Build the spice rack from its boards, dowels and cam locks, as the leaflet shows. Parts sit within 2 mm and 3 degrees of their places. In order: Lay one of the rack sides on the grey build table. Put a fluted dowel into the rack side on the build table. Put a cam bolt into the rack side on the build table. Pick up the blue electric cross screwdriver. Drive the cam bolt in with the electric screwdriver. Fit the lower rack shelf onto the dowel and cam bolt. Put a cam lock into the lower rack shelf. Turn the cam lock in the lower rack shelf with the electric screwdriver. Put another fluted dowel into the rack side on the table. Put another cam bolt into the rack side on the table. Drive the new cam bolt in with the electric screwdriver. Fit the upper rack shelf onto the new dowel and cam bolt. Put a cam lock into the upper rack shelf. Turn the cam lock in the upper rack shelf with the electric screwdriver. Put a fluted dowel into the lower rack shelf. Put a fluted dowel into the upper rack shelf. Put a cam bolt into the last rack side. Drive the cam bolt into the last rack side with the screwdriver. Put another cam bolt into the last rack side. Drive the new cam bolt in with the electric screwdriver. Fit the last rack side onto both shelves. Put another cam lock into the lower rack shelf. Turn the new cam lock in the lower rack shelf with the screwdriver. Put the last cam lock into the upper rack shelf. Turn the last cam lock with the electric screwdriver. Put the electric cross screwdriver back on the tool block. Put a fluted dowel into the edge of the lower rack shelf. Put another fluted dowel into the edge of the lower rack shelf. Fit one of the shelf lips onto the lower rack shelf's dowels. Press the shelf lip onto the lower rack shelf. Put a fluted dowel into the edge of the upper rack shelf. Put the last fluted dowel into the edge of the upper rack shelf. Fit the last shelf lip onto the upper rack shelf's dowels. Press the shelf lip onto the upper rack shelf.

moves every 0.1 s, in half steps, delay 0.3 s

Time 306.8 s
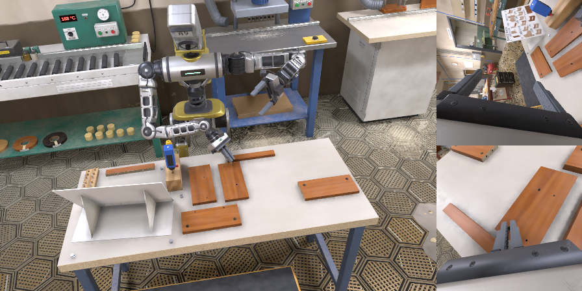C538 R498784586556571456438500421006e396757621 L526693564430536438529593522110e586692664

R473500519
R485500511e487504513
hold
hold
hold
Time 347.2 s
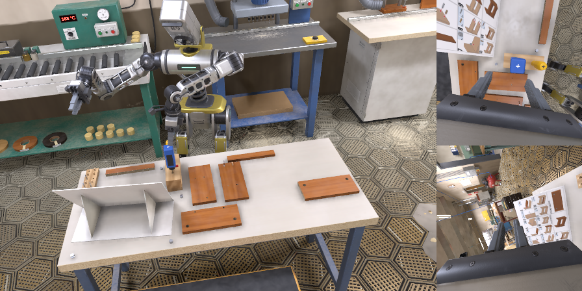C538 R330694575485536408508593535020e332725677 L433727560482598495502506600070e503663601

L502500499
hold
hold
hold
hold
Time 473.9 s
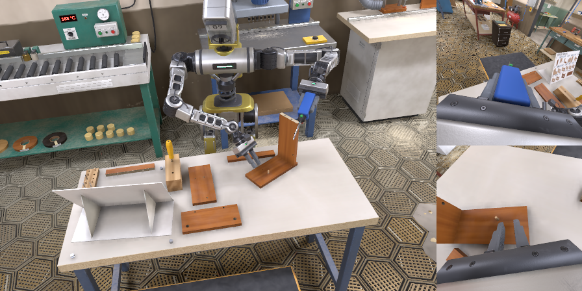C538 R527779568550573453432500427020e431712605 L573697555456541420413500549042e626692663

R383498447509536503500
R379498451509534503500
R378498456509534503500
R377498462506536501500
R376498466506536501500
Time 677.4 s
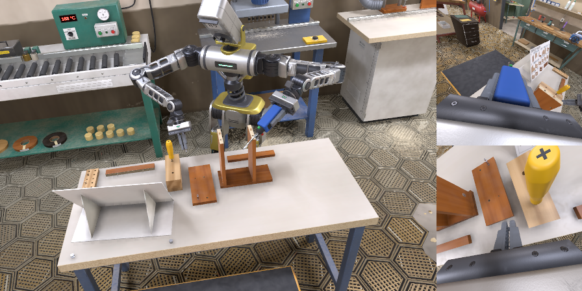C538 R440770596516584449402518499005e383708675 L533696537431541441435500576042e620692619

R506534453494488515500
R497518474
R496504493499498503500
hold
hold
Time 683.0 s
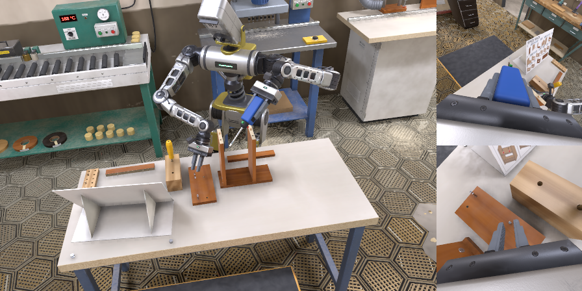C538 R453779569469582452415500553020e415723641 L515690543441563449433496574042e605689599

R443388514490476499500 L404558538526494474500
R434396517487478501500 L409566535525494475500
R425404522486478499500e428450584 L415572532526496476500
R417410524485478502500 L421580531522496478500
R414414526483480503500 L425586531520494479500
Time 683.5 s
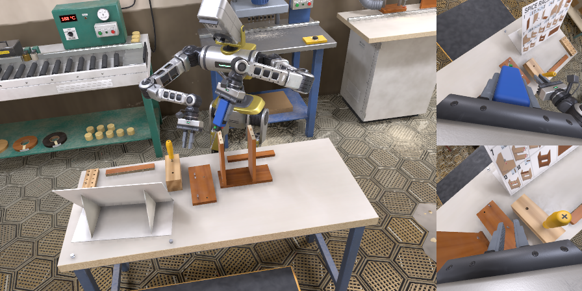C538 R445748574481578441407505536020e398709650 L486700553464588469428495569042e572680582

R410422528483482503500 L431590528519496480500
R407426530483482503500 L437590526517496481500
R404428533481482504500 L444588522514496483500
R404428538481484506500 L451580519513498486500
R404432542478486506500 L462564514510498490500
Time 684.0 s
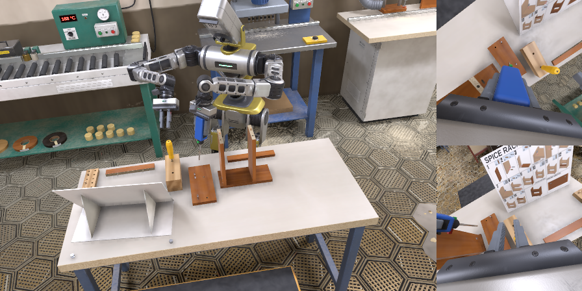C538 R422723581493568427402507516020e381699676 L464723562486598489423497564042e542684581

R407434548476488507500 L474546510506498494500
R415440553476492507500 L487524505
R426448551475494505500 L497506502502500499500
R440460545478496506500
R456470536482498505500
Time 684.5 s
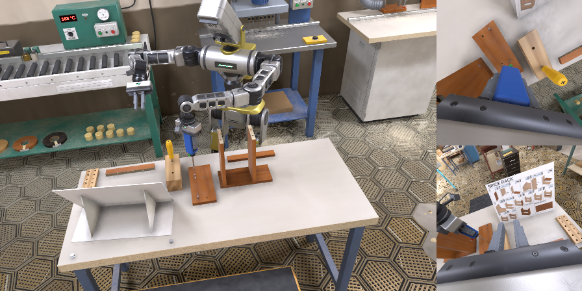C538 R398706591501554416400505502020e378694707 L453743566499600499421500562042e522692586

R479486519
R494496506497498499500
L502498499
R500502500500500500500
hold
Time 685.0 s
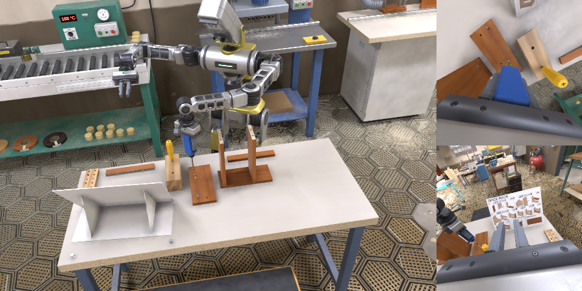C538 R381694603503536407400500497020e382692724 L452745567499600500421499562042e521693587

hold
hold
L500504500
L500512500
L500514500
L501512502
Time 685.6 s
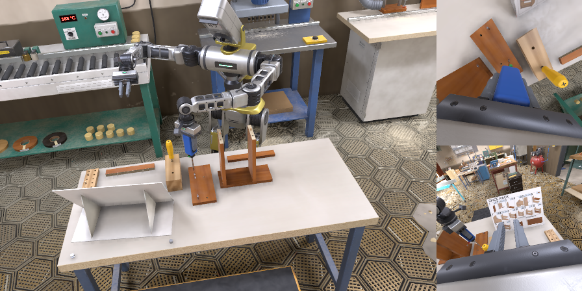C538 R381694603503536407400500496020e382692724 L452745567499600500421499562042e522693586

hold
hold
hold
L500504500
L500510500
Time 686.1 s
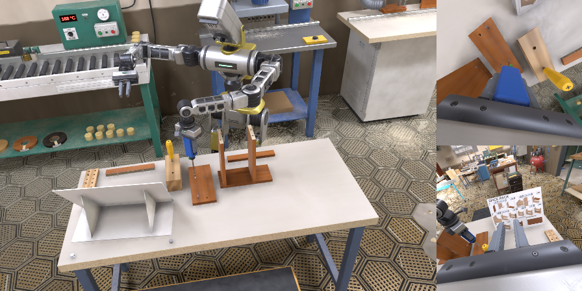C538 R381694603503536407400500496020e382692724 L452748567499600500421499562042e522695586

L500514500
L500520500
L500524500
L501526502
hold
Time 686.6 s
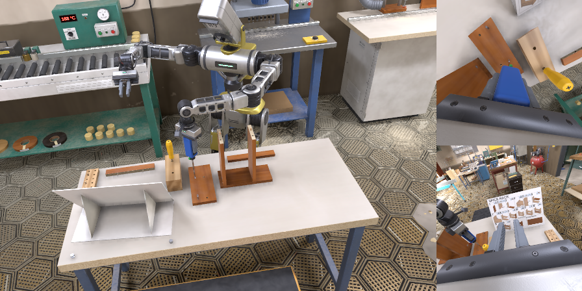C538 R381694603503536407400500496020e382692724 L452748567499600500421499562042e522695586

L502526499
L502528499
hold
hold
hold
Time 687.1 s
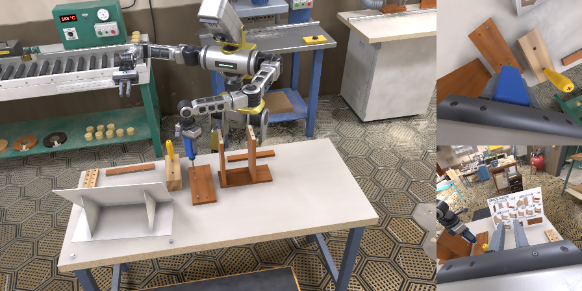C538 R381694603503536407400500496020e382692724 L452749567499600500421500561042e522695586

L500526500
L500526500
L500526500
hold
L500526500
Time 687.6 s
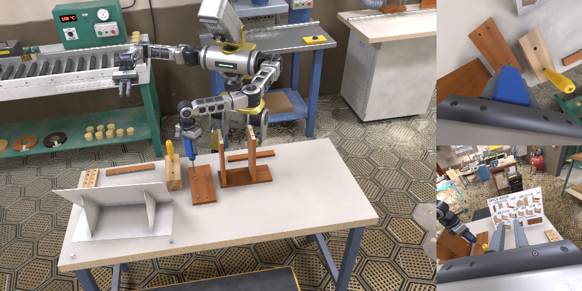C538 R381694603503536407400500496020e382692724 L452749567499600500421500561042e522695586

hold
hold
L500526500
hold
hold
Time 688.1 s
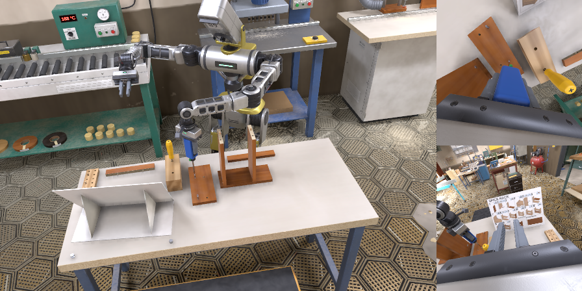C538 R381694603503536407400500496020e382692724 L452750567499600500421500561042e522696586

hold
L500526500
hold
hold
L500526500
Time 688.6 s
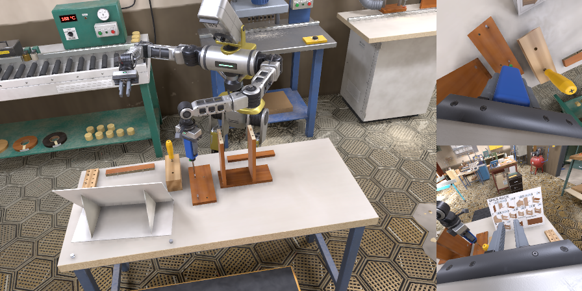C538 R381694603503536407400500496020e382692724 L452750567499600500421500561042e522696586

hold
hold
L500526500
hold
hold
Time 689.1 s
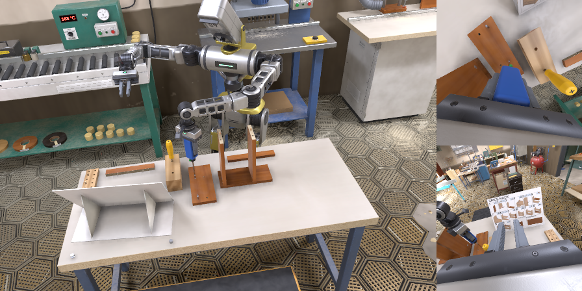C538 R381694603503536407400500496020e382692724 L452751567499600500420500560042e521696587

hold
hold
hold
hold
hold
hold
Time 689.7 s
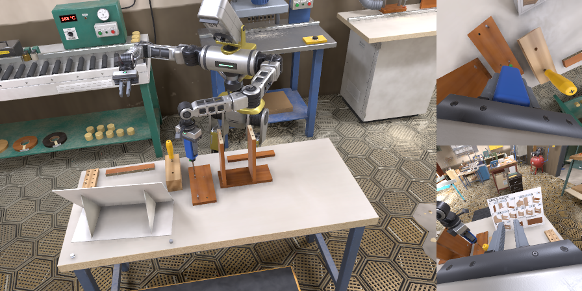C538 R381694603503536407400500496020e382692724 L452751567499600500420500560042e521696586

hold
hold
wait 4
L500520500
L500514500
L500512500
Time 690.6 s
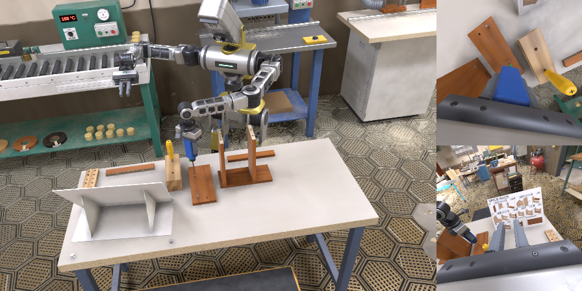C538 R381694603503536407400500496020e382692724 L452751567499600500420500560042e521696586

hold
hold
L500488500
L502460499
L510424497499502503500
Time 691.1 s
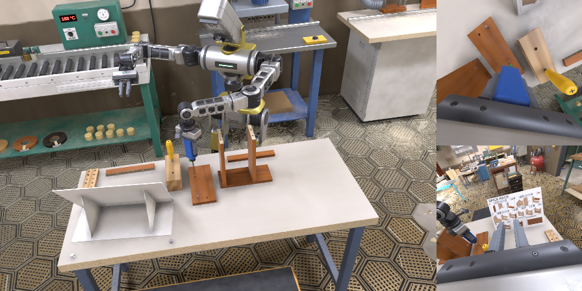C538 R381694603503536407400500496020e382692724 L452751567499600500421500561042e522696586

L521402493494502506500
L541398479489502513500
L559402471483504519500
L573406466481506522500
L579410465481506522500
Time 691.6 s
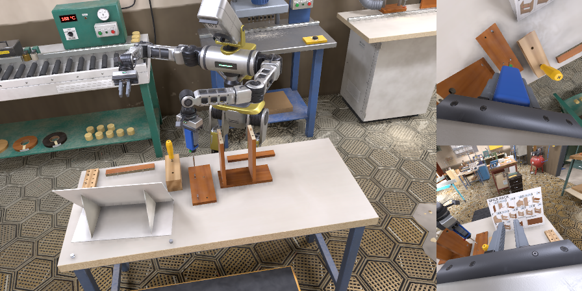C538 R381694603503536407400500496020e382692724 L455734565496600497422499563042e525689585

L585418464479506523500
L590424463475508525500
L596432462474508526500
L599438460473506529500
L602448461471506530500
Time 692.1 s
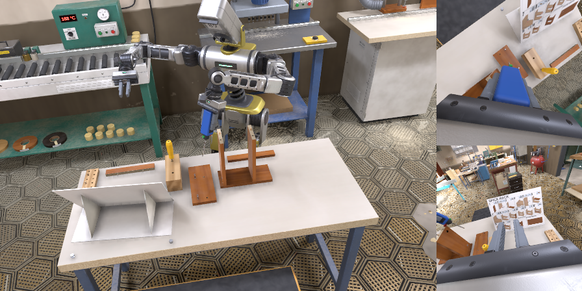C538 R381694603503536407400500496020e382692724 L477709556474594478427495568042e555680580

L605456462469506531500
L609470461468506532500
L612482462467504530500
L608496467468502529500
L597508473469502527500
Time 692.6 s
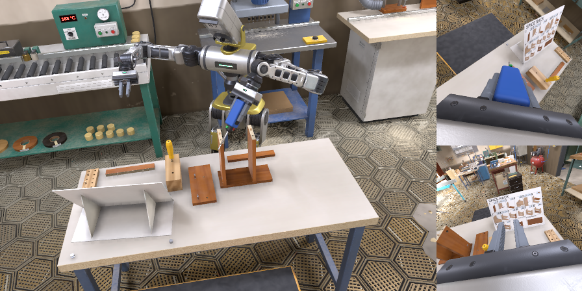C538 R381694603503536407400500496020e382692724 L505695545446572457433495574042e591686589

L579512481475500521500
L557512486483498514500
L528508493491498508500
L508502498
hold
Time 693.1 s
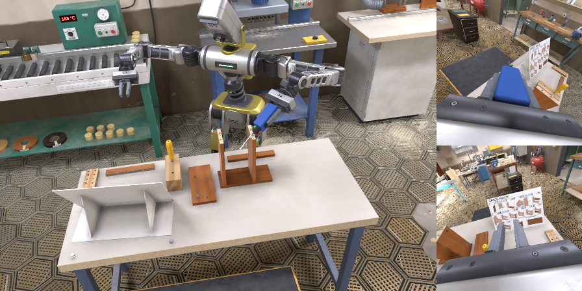C538 R381694603503536407400500496020e382692724 L531696537432544442435499576042e618692615

hold
B500500501
B499500509
B496500525
R502500499 L503498501 B494500542
R504498500 B492500554
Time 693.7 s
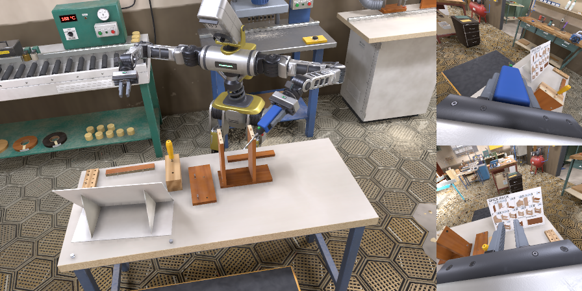C538 R381694603503536407400500496020e382692724 L533697537431541440435500576042e620692619

L504498503 B491499562
B490499564
R500500500 L501498502 B491500561
B492500553
R500500500 B494500541
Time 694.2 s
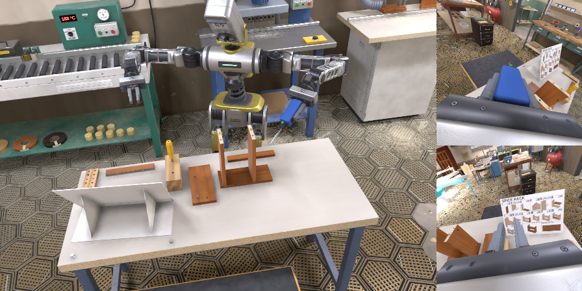C538 R395694588516536408402500482020e379692706 L555697544440541431425500566042e631692642

L496498499 B496500525
R496500503
R496500501 L496498499
hold
hold
